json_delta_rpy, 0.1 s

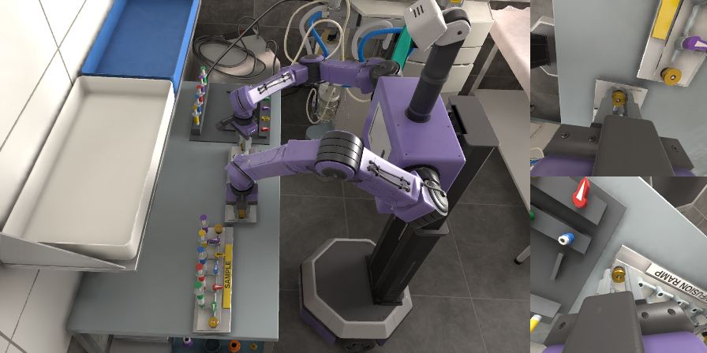R 529 -188 41, 0 0 -100, -65 76 0, 23. L 526 105 42, 1 0 -100, 100 3 1, 23. Camera 496 864 1159, -3 -63 -78, -100 0 4

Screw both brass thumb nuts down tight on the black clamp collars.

{"right": {"rotation": {"roll": 0.0, "pitch": 0.0, "yaw": -11.8}, "grip": 0.18}, "left": {"rotation": {"roll": 0.1, "pitch": -0.1, "yaw": -11.7}, "grip": 0.20}}
